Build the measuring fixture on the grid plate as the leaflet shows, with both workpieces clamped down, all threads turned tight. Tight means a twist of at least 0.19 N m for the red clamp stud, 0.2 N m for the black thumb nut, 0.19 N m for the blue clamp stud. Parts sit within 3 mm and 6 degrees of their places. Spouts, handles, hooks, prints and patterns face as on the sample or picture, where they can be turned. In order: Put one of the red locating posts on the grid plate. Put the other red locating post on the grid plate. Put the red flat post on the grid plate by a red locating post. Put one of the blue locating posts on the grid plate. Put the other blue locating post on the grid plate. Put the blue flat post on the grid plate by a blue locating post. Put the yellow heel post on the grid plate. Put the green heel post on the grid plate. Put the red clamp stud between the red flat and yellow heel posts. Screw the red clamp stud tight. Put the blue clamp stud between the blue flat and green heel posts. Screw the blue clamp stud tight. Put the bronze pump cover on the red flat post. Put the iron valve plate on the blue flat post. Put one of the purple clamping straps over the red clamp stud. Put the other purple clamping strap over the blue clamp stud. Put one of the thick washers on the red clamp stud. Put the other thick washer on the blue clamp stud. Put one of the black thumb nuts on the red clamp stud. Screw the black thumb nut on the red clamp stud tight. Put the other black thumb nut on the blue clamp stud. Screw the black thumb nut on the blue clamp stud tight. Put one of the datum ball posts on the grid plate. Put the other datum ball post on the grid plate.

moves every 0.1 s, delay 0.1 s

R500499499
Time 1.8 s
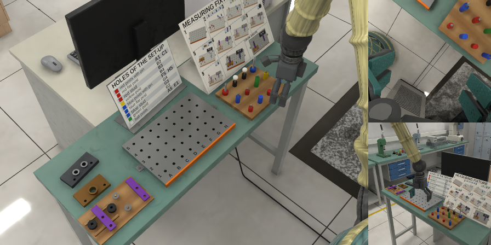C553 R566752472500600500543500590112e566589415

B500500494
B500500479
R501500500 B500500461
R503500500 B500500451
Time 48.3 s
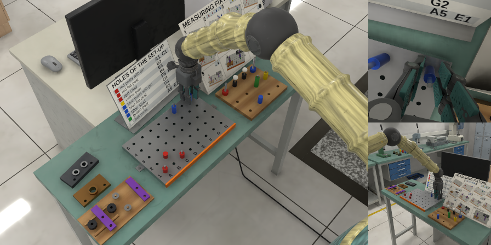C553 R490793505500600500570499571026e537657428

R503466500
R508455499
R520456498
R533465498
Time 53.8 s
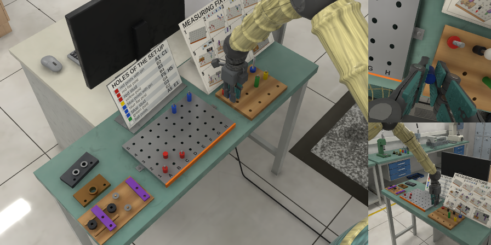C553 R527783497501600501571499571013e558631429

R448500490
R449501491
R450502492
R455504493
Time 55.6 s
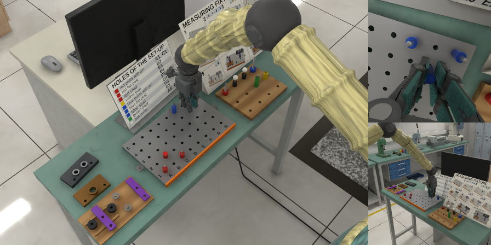C553 R490788491500600501570499571013e535644421

R501501499500499500500
R501504499
R500506500
R500507500
R500510500
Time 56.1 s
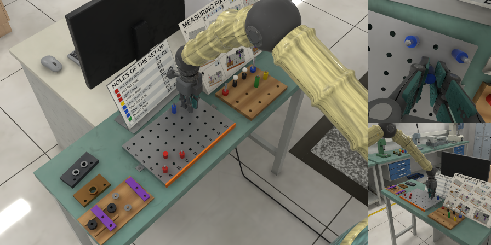C553 R490790491500600501570499572013e535645422

R500512500
R500509500
hold
R500503500
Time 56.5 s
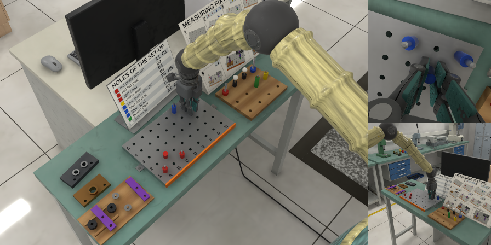C553 R490793491500600501570500572013e535648422

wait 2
R501501500
R501500500500500500513
R501499500
hold
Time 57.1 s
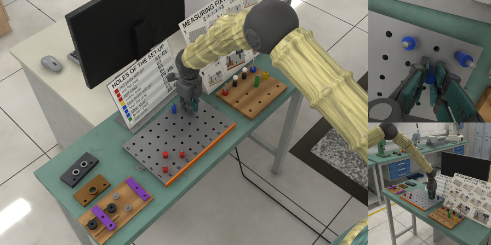C553 R490793491500600500570500572016e535648423

hold
R499498499
R499492500
R500485500e498490494
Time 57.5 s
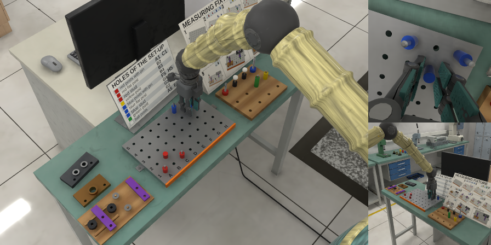C553 R490793491500600500570500572026e535647422

R504475502e501483493
R510469504e508478496
R522471512e518478503
R534479519e524484510
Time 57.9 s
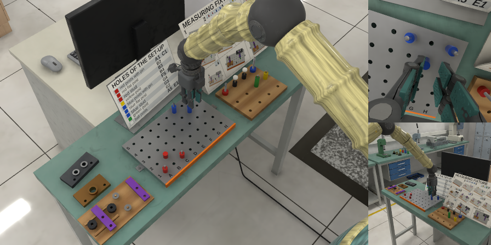C553 R493781493500600501570499572026e537640420

R541486523e527488514
R542490524e528491515
R542492524e528494516
R544493524500500499504
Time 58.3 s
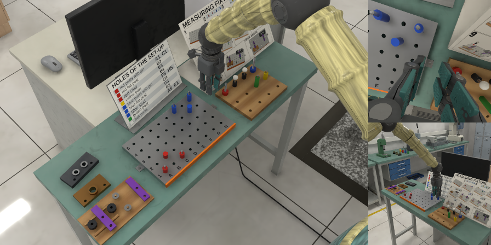C553 R511776503500600500570500572026e548634425

R544494524
R544496524
R543496524
R543496524
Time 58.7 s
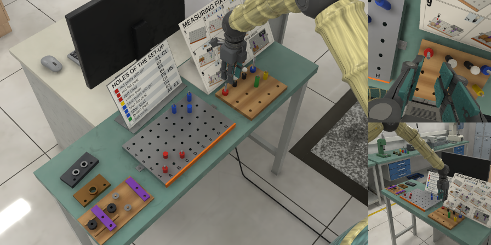C553 R531773513500600500570500572030e561632432

R543497524
R544498524
R543499524
R542499523
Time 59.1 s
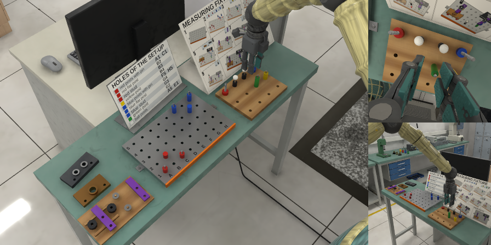C553 R550772524500600500570500572030e574633438

R535501519
R527503515
R516506508
R506507503
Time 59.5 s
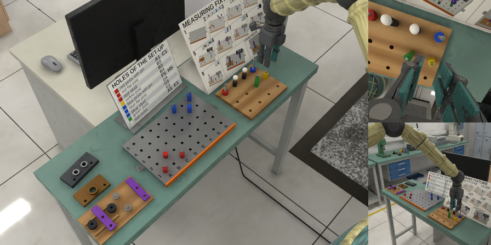C553 R565773532500600500570500572030e585637443

R500504500
hold
hold
hold
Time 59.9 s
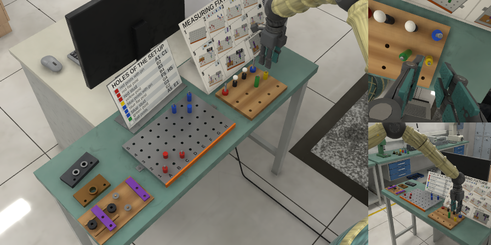C553 R565775532501600500570499572030e586639444

hold
R500500500
R500502499
R499507499
R499515499
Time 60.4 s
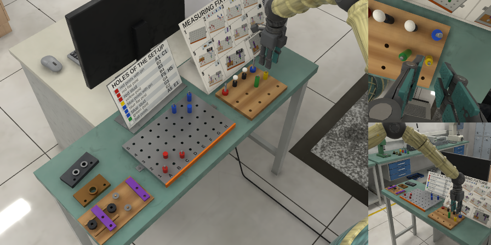C553 R565776532501600500570499572030e585639444

R500525499
R500530499
R500531500
R499525500
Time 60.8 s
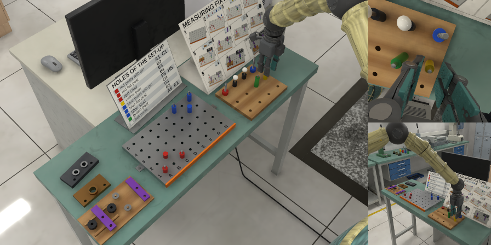C553 R565787532501600500570500572030e584646447

R500515499501501500500
R500506498
hold
hold
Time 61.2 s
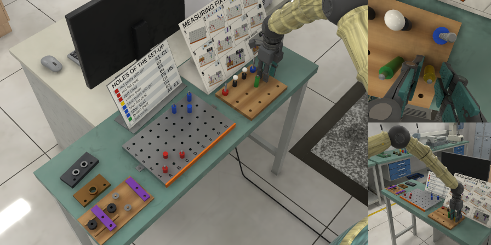C553 R565793532501600501570499571030e584651448

R500499500500500500470
hold
hold
hold
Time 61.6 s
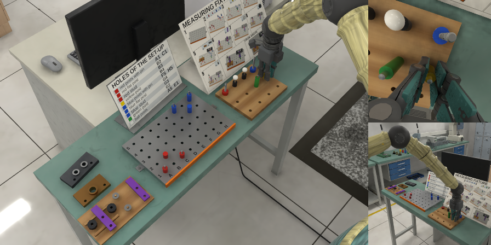C553 R565793532501600501570499571013e584651448

R499498499
R499491500
R499481499
R498467497
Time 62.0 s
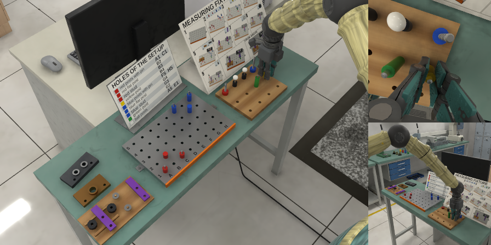C553 R565791533501600501570499571013e584650448

R494456495
R483457488500499500500e491466483
R471465480e482470481
R463477474e476476481
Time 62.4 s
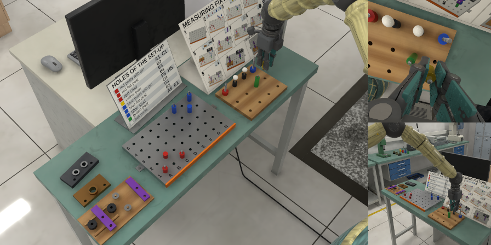C553 R560774529500600501570499572013e583638443

R458487470e473482482
R456494469e472487483
R457498469e472491483
R456500468e471494483
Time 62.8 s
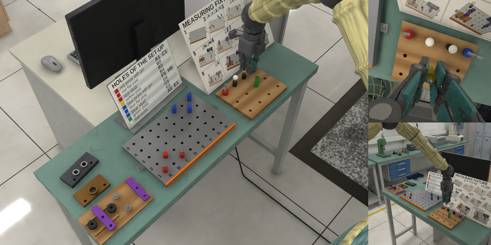C553 R542769516501600501570499571013e571629435

R456502468e471496483
R455503469e471497483
R456504469e471499483
R456505469e471500482
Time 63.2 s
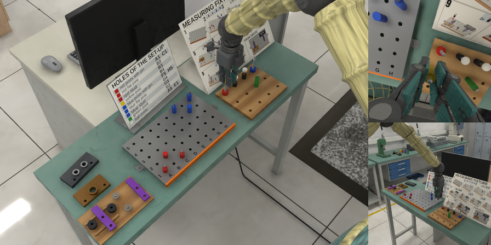C553 R523770503501600501570499571013e558627427

R457506469e471502482
R457506469
R457507469
R457507469
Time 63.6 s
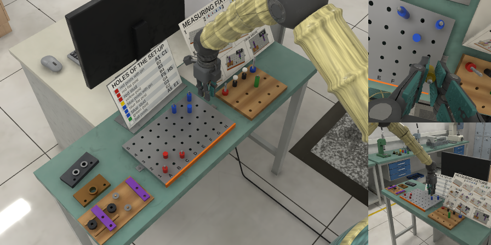C553 R503773489501600501570498571013e545627419

R457508469
R458508470
R458508470
R457508470
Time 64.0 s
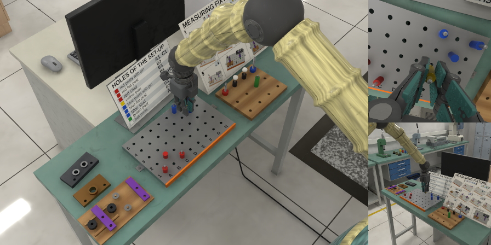C553 R484777476501600501570499571013e532631410

R458510469
R457511469
R459510471
R465511475
